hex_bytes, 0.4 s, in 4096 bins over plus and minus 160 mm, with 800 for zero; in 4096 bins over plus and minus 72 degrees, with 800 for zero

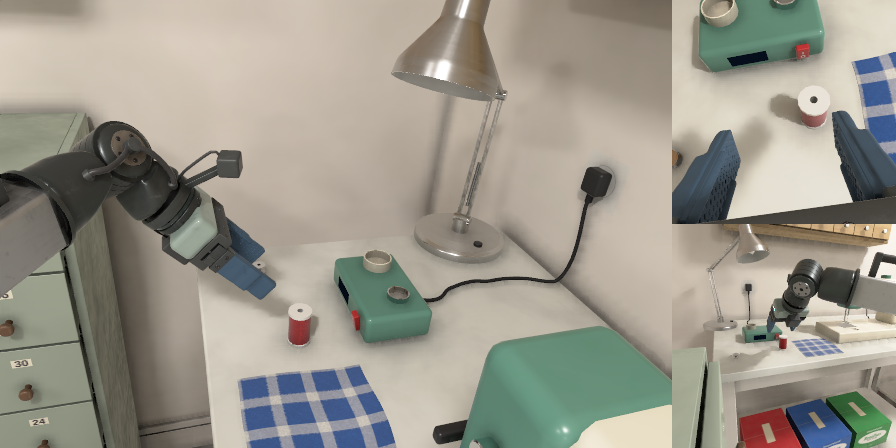R -75 370 544, 67 71 20, 29 0 -96, 70. Camera 1336, 4 48 88, 100 -8 0

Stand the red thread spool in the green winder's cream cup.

8198E18C78018007FC415
